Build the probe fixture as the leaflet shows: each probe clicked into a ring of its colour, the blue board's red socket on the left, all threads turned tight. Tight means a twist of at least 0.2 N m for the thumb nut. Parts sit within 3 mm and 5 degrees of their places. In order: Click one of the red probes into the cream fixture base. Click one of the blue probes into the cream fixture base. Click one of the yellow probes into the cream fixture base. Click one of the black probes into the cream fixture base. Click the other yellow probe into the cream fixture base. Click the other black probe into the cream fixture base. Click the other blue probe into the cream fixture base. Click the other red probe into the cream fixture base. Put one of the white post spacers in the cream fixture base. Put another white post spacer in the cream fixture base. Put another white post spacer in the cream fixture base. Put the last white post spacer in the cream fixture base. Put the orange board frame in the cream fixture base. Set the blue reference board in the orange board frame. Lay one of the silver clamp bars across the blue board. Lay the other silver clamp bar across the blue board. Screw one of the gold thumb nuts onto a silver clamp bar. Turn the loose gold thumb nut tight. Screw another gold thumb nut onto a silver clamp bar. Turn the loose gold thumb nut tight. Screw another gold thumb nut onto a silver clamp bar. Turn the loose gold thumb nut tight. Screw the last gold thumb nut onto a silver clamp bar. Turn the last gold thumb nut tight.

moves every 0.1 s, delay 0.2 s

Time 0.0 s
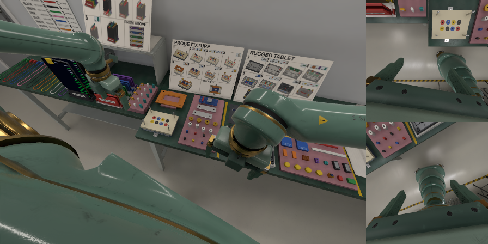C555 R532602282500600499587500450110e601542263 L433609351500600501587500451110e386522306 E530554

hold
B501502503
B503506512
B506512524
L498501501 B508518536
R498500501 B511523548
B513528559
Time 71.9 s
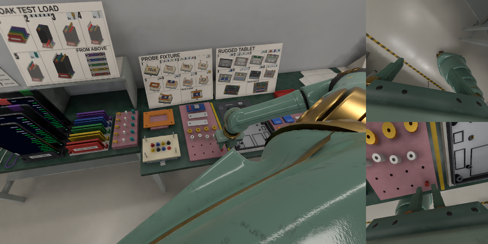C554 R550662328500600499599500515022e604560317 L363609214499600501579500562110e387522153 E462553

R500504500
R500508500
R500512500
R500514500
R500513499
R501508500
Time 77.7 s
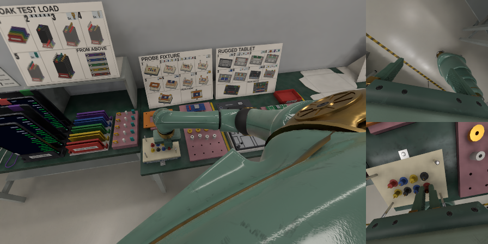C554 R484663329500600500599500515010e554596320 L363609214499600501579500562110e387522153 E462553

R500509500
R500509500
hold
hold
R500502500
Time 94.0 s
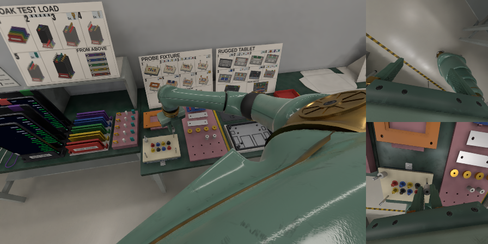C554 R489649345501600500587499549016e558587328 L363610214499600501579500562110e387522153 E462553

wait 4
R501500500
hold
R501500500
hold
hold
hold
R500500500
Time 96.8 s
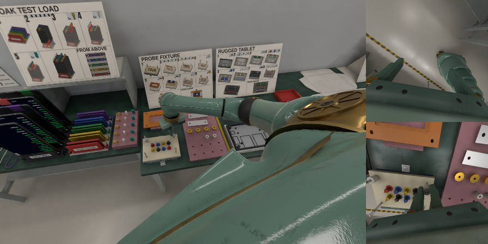C554 R489658345500600500587500549016e557591325 L363610214499600501579500562110e387522153 E462553

R501506500
R501506500
R501506500
R501506500
R501506500
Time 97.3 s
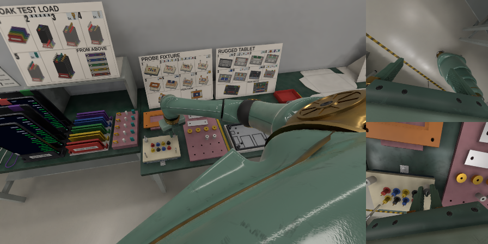C554 R489661345500600500587500549016e556591324 L363610214499600501579500562110e387522153 E462553

R501506500
R501506500
R501504500
R500500500
hold
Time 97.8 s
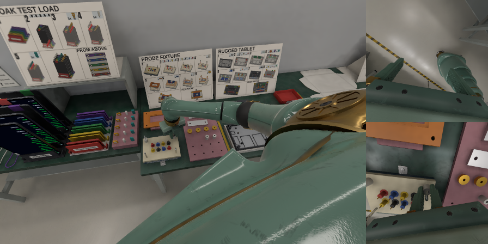C554 R489664345500600500587500549016e556592324 L363610214499600501579500562110e387522154 E462553

hold
hold
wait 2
R501500500500500500510
R501499500500500500509
R500492500
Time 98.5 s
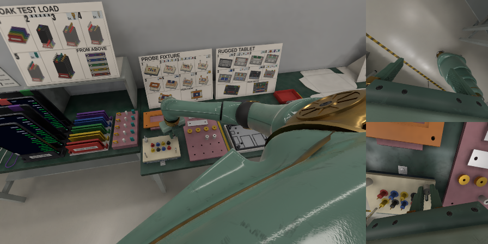C554 R489664345500600500587500549016e556592323 L363610214499600501579500562110e387522153 E462553

R500483500
R501472500500502500500
R505465499500505500500
R521470500500507500500
R540481501500509500503
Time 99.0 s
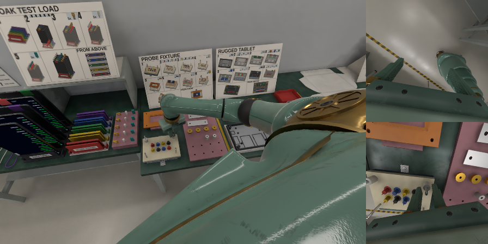C554 R489656345500600500588500547025e559589326 L363610214499600501579500562110e387522153 E462553

R553492501499510500500
R557497501499510500500
R557500501499509500500
R555502501500509500500
R551510501500509500500
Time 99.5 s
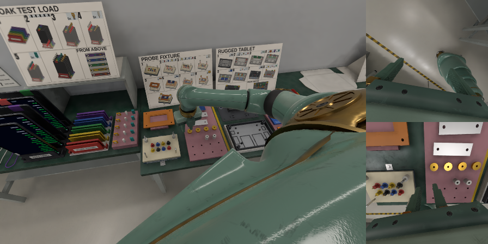C554 R512649345500600500595500532028e582578325 L363610214499600501579500562110e387522153 E462553

R544520501500509500503
R527527500499508500500
R511528500499506499500
R502521500
R500512500501501500500
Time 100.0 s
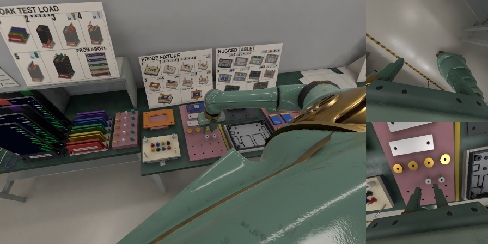C554 R532658346500600499598501517031e593574321 L363609214499600501579500562110e387522153 E462553

R500505499
hold
hold
hold
hold
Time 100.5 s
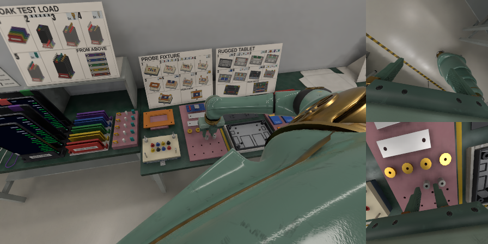C554 R532662345500600500599500516031e592576320 L363610214499600501579500562110e387522153 E462553

R500503500
R500507501
R500511500
R500512500
R500510500
R500507500
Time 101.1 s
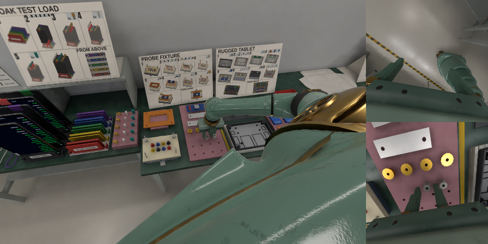C554 R532666346500600500599500516031e591578319 L363610214499600501579500562110e387522153 E462553

R500504500
R500502500
R500501500
hold
hold
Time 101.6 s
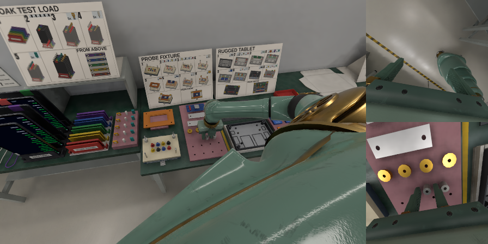C554 R532669346500600500599500516031e590580319 L363610214499600501579500562110e387522153 E462553

R500499500500500500469
hold
hold
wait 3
R501493500
R500484500
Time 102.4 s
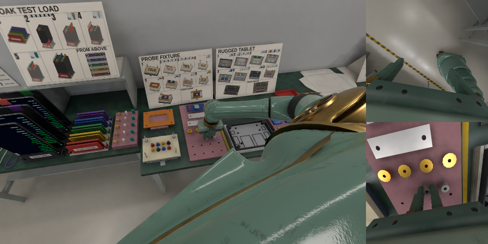C554 R532669346500600500599500516017e590580319 L363610214499600501579500562110e387522153 E462553

R499472499
R496465498
R486461495
R474462490
R462471485
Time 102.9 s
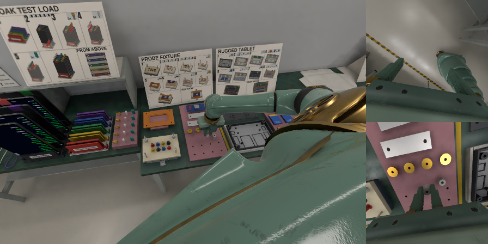C554 R531657345500600500599500516017e593573321 L363610214499600501579500562110e387522153 E462553

R455483482
R450492481
R449496481
R449499480
R449500480
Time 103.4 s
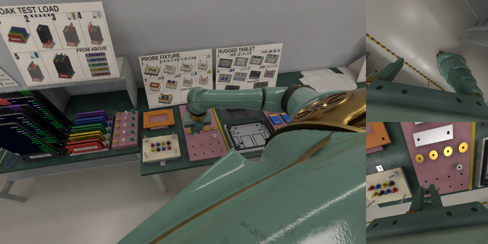C554 R510646337500600500599500516017e578581325 L363610214499600500579500562110e387522153 E462553

R449500480
R450499481
R449499480e451515495
R450499480e450512492
R450499480e450508491
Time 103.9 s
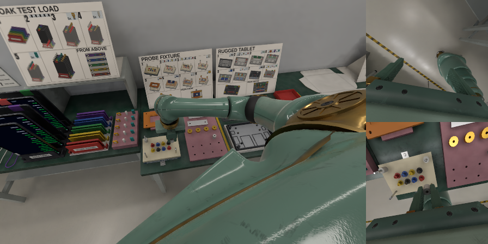C554 R483646328500600500599500516017e553591326 L363610214499600500579500562110e387522153 E462553

R452500482e453504490
R462504485e463504489
R473507489
R487508494
R496507498
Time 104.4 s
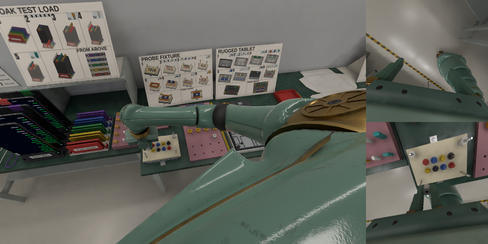C554 R460647319501600500599499516017e531593320 L363610214499600500579500562110e387522153 E462553

R500505500
hold
hold
hold
R501500500
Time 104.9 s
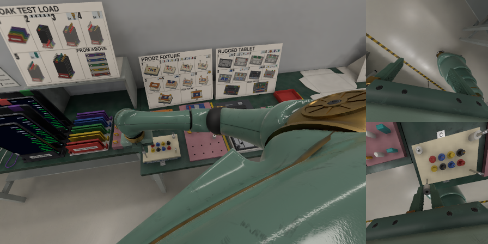C554 R458650318500600500599500516017e530594319 L363610214499600501579500562110e387522153 E462553

R501501500
R501502500
R500504500
R500505500
R500505500
R501505500
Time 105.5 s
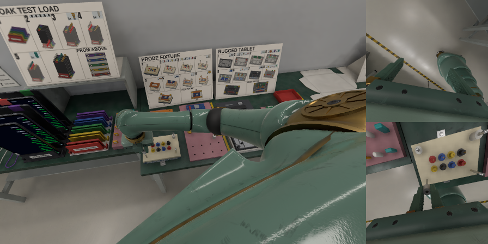C554 R458651318500600500599500516017e530595319 L363610214499600501579500562110e387522153 E462553

R500506500
R500506500
R500506499
R501506499
R501505500
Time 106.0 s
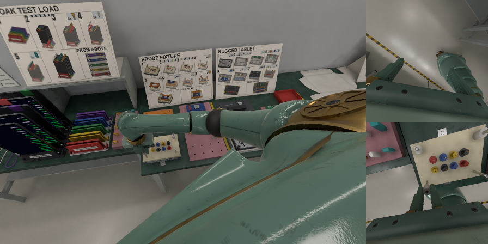C554 R458654318500600500599500516017e530596318 L363610214499600501579500562110e387522153 E462553

R501505500
R500505500
R500506500
R500506500
R500506500
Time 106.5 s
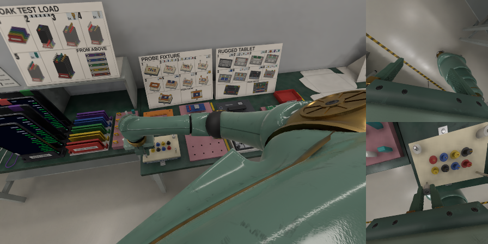C554 R458657318500600500599500516017e530596317 L363610214499600501579500562110e387522153 E462553

R500505500
R500505500
R501505500
R501505500
R500506499
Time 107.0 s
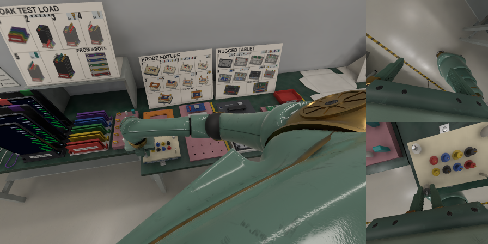C554 R458661318500600500599500516017e530597316 L363610214499600501579500562110e387522153 E462553

R500506499
R500506500
R501505500
R501505500
hold
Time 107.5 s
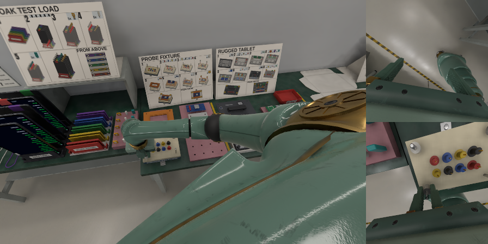C554 R458664318500600500599500516017e529598315 L363610214499600501579500562110e387522153 E462553

R500502500
R500500500
hold
hold
hold
hold
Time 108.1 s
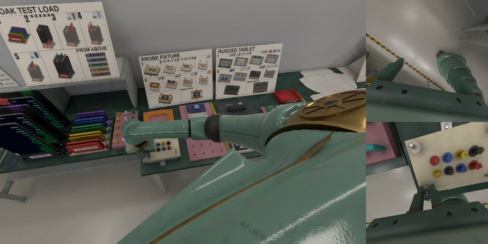C554 R458664318500600500599500516017e529598315 L363610214499600501579500562110e387522153 E462553

hold
R501500500500500500510
R500498500500500500508
R500492500
R500484500
R501473500
R504465501
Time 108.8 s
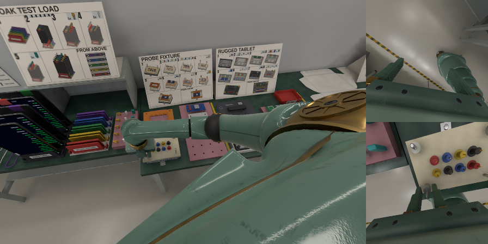C554 R458661318500600500599500516025e530597316 L363610214499600501579500562110e387522153 E462553

R519469507
R537480514
R549492517
R553497518499500500503
R554500518
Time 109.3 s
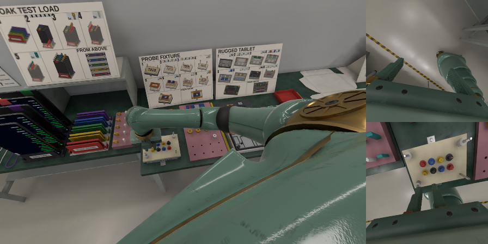C554 R471649322499600501599501516025e543594322 L363610214499600501579500562110e387522153 E462553

R554500519
R554500519
R554500519
R553500518
R553500518
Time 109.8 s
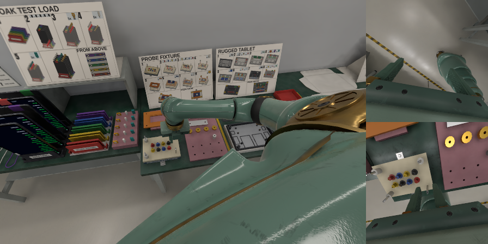C554 R498649332499600500599501516028e570586325 L363610214499600501579500562110e387522153 E462553

R553500519
R553500519
R552500518
R552501518500500499503
R548510517
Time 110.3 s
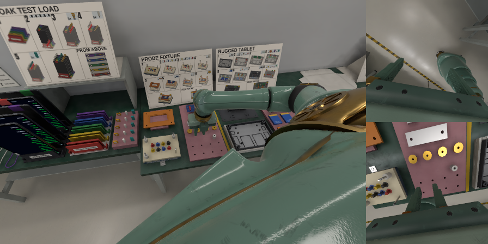C554 R526649341499600499599501516028e592571323 L363610214499600501579500562110e387522153 E462553

R541520514
R525527509
R511528504
R502521500
R500512499
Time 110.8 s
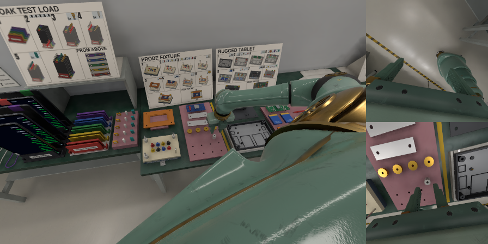C554 R542659347500600499599500516031e598567320 L363610214499600501579500562110e387522153 E462553

R500505499
hold
R500500500
hold
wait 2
R500503500
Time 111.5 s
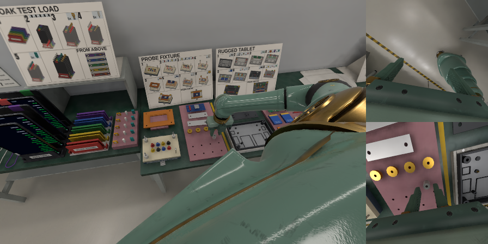C554 R542662347500600499599500516031e597569320 L363610214499600501579500562110e387522153 E462553

R500507499
R500511499
R500512499
R500510500
R500507500
R500505500
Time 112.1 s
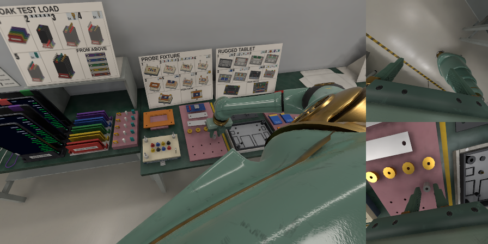C554 R542667347500600499599500516031e596573319 L363610214499600501579500562110e387522153 E462553

hold
R500501500
R500500500500501500469
hold
R500499500500500500500
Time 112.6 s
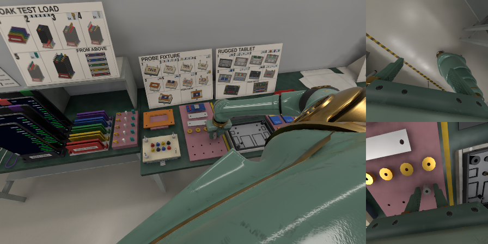C554 R542669347500600499599500516031e595574319 L363610214499600501579500562110e387522153 E462553

hold
hold
hold
R500493500
R500484500
R500473500
